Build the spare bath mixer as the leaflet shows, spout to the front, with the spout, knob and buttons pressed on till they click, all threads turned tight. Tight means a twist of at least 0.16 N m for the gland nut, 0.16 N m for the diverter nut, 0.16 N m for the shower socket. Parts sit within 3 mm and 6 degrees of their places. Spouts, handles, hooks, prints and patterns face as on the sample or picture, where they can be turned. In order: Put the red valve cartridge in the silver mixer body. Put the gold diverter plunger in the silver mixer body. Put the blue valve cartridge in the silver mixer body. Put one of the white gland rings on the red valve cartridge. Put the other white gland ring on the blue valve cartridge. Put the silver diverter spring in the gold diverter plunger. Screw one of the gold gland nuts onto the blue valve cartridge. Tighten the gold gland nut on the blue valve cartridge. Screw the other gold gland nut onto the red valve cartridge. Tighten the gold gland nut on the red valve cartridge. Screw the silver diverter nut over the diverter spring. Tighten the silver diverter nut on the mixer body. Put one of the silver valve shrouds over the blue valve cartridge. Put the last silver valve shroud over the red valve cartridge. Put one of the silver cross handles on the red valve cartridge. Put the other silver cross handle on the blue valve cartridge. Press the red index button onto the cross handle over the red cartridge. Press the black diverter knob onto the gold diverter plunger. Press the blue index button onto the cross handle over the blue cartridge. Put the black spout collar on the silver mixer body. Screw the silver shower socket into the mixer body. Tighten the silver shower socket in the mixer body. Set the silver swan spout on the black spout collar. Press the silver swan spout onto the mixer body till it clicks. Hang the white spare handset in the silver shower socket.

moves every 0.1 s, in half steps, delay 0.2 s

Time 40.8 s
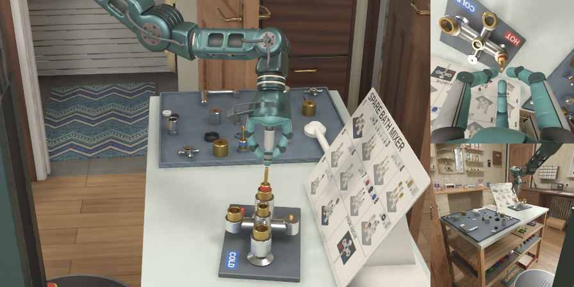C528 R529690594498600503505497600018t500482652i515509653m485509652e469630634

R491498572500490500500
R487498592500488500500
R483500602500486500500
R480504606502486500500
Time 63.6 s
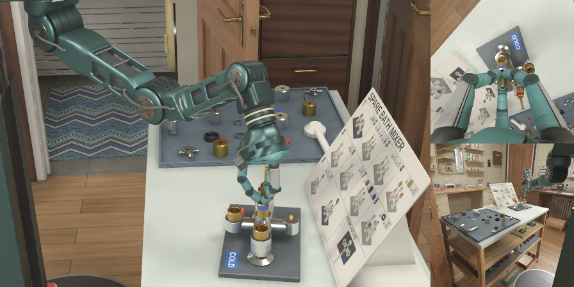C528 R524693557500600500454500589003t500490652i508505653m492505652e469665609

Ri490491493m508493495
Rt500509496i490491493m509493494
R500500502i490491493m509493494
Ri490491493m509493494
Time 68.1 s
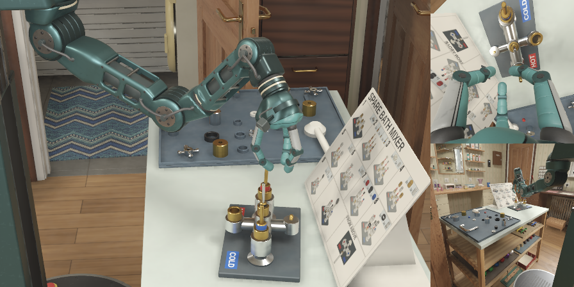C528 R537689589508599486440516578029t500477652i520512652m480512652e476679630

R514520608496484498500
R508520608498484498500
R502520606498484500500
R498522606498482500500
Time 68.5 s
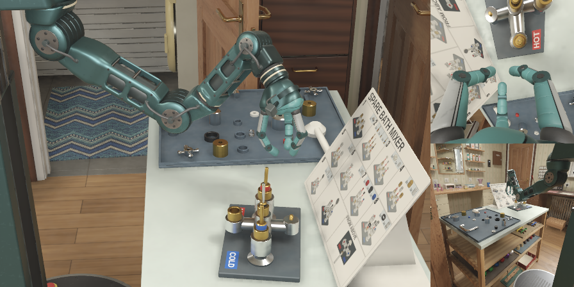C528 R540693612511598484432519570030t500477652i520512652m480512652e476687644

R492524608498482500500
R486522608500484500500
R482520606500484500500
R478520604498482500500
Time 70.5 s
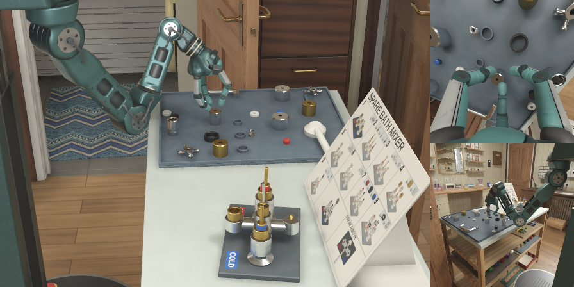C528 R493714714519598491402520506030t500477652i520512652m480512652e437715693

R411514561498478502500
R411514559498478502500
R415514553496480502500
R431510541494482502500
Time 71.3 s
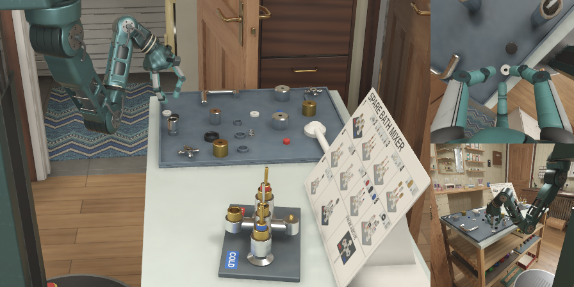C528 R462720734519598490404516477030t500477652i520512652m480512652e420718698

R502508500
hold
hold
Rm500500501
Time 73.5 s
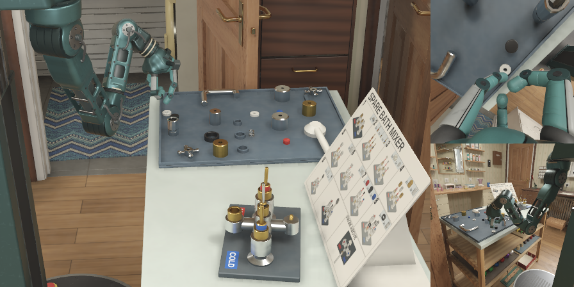C528 R462722734518598490404516477010t500501652i517510614m483510614e419719696

R498528494
R500524496
R500518500
R502514502
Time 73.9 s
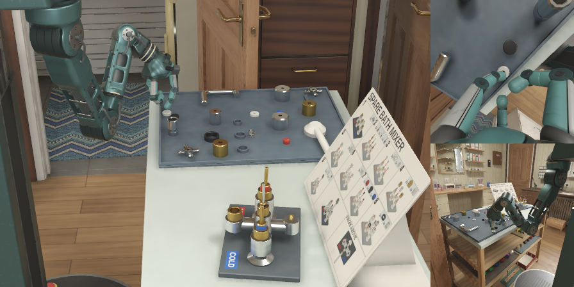C528 R462727733518598490404516477010t500500653i517510613m483510612e417721692

R508512504
R518510506
R526510512
R528508514t500494503
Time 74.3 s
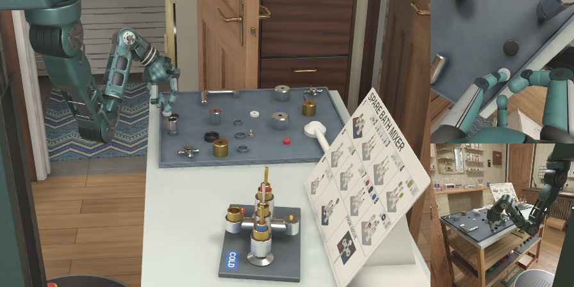C528 R463728734519598491404516477011t500503651i518510613m483510612e417721692

R526506510t500492505
R522506508t500491505
R514506506t500490505
R510504504t500489506
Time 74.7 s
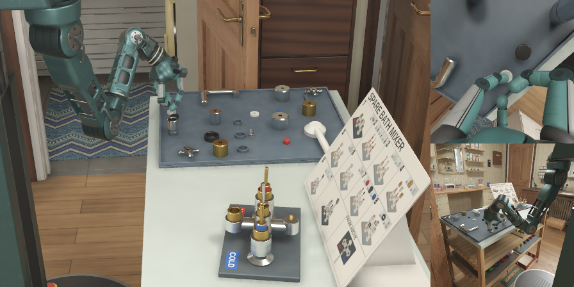C528 R468728736518598490404516477013t500505649i518510613m483510612e420720694

R504490502t500489506
R500472500t500490506
R500462500t500497502
R502462500t500504498
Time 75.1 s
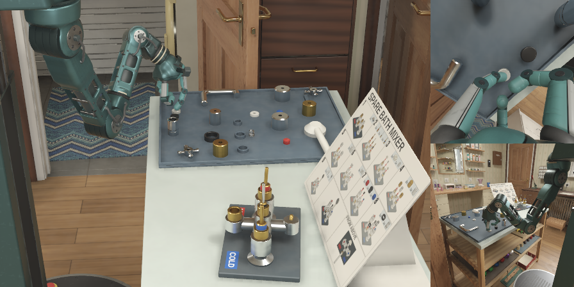C528 R470727737518598490404516478012t500496654i518510613m483510612e422718696

R502476500t500506497
hold
R500498500
hold
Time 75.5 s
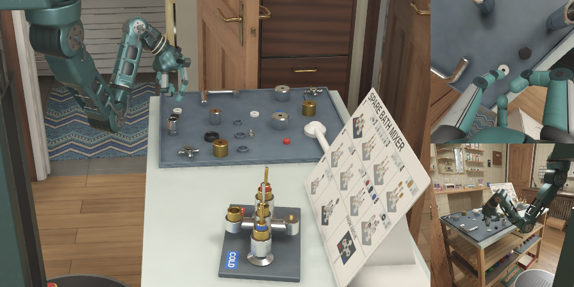C528 R470721737518598490404516477011t500498653i518510613m483510612e423717699

Rm500500501
Rt500488504i503502511m497502512
Rt500461508i517510531m482510532
Rt500438505i541523538m459524538
Rt500434496i549528526m451529526
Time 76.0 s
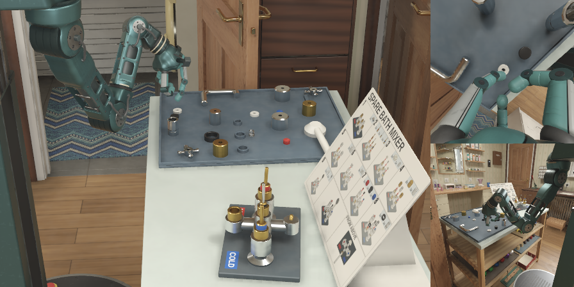C528 R470720737518598490404516477017t500493655i519511620m482511620e423716699

Rt500453492i535520510m465520510
Rt500476493i520511500m480511500
hold
Rm496502499
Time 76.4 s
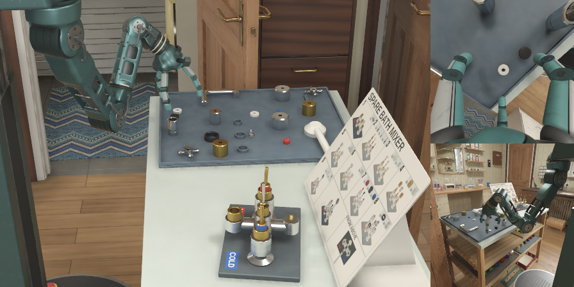C528 R470720737518598490404516477141t500420655i568539654m432539654e423716699

Rt500503499i498499499m502499499
Rt500509500i492496500m507496500
R502502500t500513500i490494500m510494500
R502502500502502500500t500511500i490494500m510494500
Rt500507500i491495500m509495500
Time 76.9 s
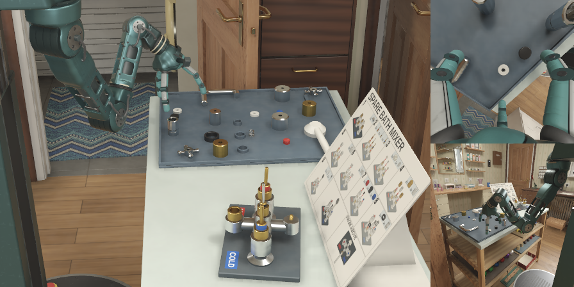C528 R470721737518598490404516477139t500422653i567539653m432539653e423716699

R500500500502502502500t500505500i491495500m509495500
R500502500502504502500t500504500i491495500m509495500
R500502500502504502500t500506500i491495500m509495500
R500502500502504502500t500507500i491495500m509495500
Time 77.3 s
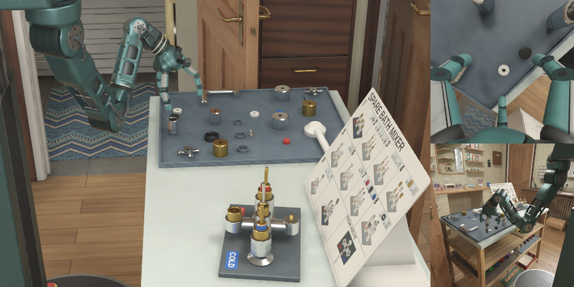C528 R470721737517598491403515479114t500433653i556532653m444532653e424716699

R500502500504504502500t500508500i490495500m509495500
R500504500504504502500t500508500i490494500m510494500
R502504500502506504500t500508500i490494497m510494497
R502502500502506504500t500508500i490494491m510494492
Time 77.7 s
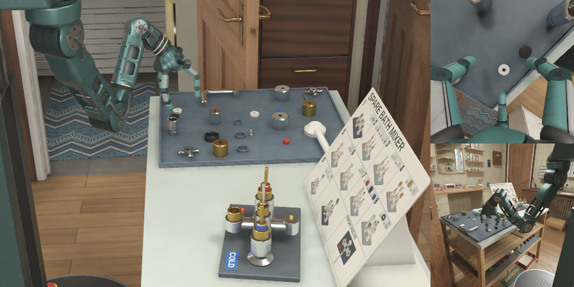C528 R470721737516598493403514483091t500442653i545526653m455526653e424717698

R502502500504506502500t500508500i490494487m510494487
R500504500504506502500t500511496i490494487m510494487
R500504498504506504500t500512491i490495492m510495491
R502504498504506504500t500512488i497498496m503498496
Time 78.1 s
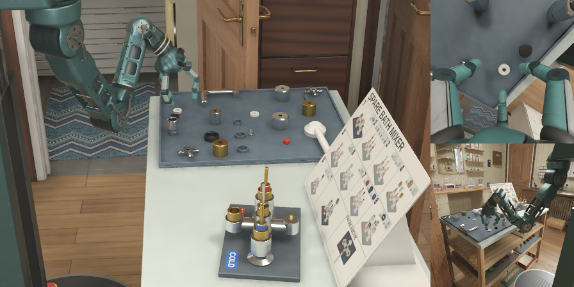C528 R470722737513599495402513487063t500452653i531518642m469518643e425716699

R502504500504506502500t500511488i498499499m502499499
R500504500504506502500t500510492i498499500m502499500
R500502500504506504500t500506498i499499500m501499500
R500502500504506504500t500497504i496497498m505497498
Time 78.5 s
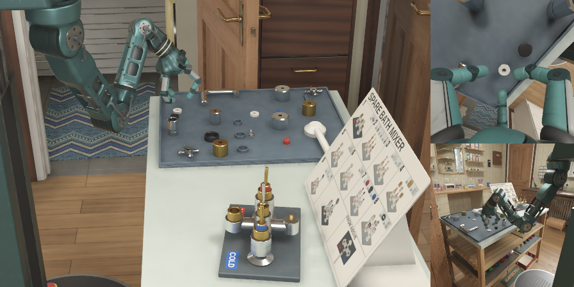C528 R470723737511599497401511491045t500466641i525515637m474515637e425716698

R502502500504504502500t500494503i499499500m501499500
R502502500504504502500t500500497
R500502498502504502500t500504496
R500500498502504502500
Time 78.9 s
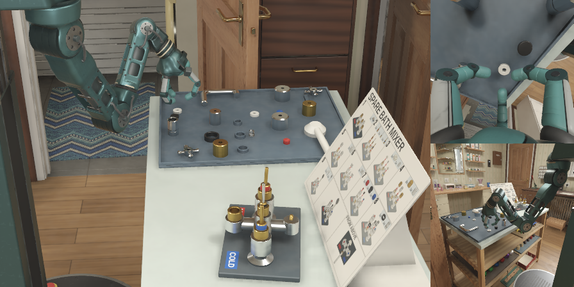C528 R471724737508600500400508496040t500467640i522513636m478513636e426716698

R500500500502504502500t500504499
R500500500502504502500
R500500500502504502500
hold
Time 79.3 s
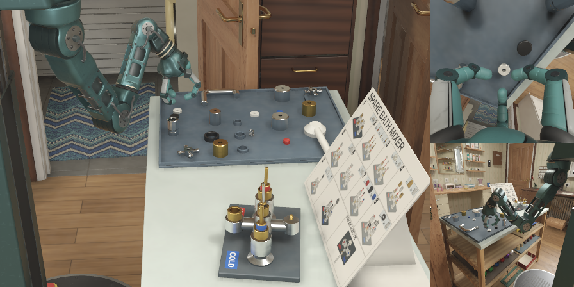C528 R470724737507600501400507499037t500472636i523513637m477513637e427716698

R500500500500502502500
R500500500500502502500
R500500500
R500504500
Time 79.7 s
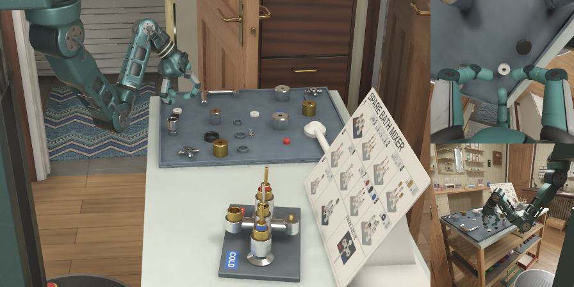C528 R470724737505600501400505501036t500474636i523513637m477513637e427716698

R500506498
R500506498
R500506500
R500506500
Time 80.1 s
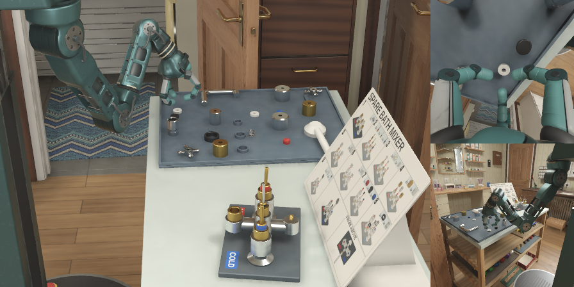C528 R470725737505600502400505502036t500474636i523513637m477513637e427716697

R500506500
R500506500
R500504500
R500504500
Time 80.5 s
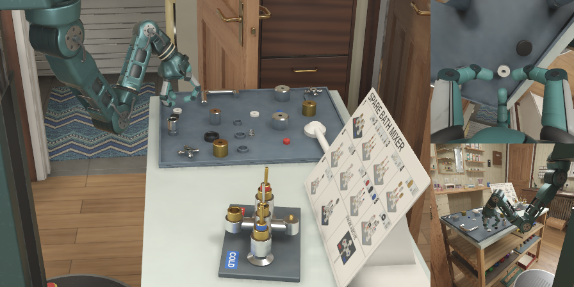C528 R470726737505600501400505502036t500474636i523513637m477513637e426717697

hold
hold
hold
R498518500
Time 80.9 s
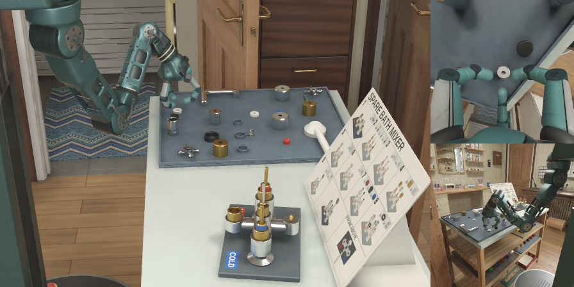C528 R470727737505600501400505502036t500474636i523513637m477513637e426717696

R498534500
R498534498
R500522498
R500514498
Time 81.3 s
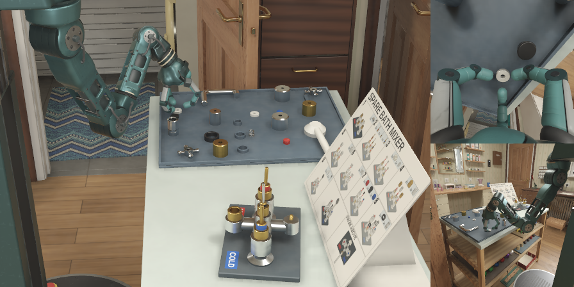C528 R470732737505600502400505502036t500474636i523513637m477513637e424719693

R500508500
hold
hold
Rt500504500i496498500m505497500
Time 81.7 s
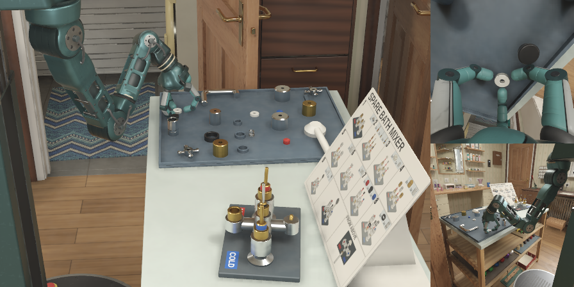C528 R470734737505600502400505502036t500474636i523513636m477513637e424720692

hold
Rt500504500i496498500
Rt500503500i496498500m505497500
Rt500503500i496498500m505497500
Rt500503500i496498500
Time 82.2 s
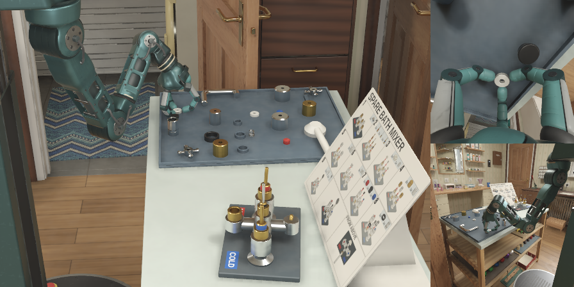C528 R470734737505600501400505502027t500478636i519511636m482511637e424720692

Rt500499500i499500500m501499499
Rt500501498i497498498m503498497
Rt500502498i496498497m505497496
Rm504498497
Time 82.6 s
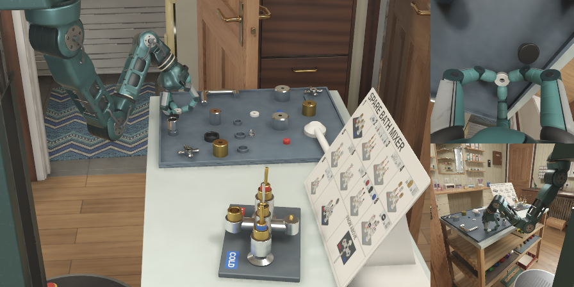C528 R470734737505600502400505502023t500479637i517510637m484509637e424720692

R500494500t500503499m504498498
R500482500
R504468498502502500500
R506458496502506498500i496497498
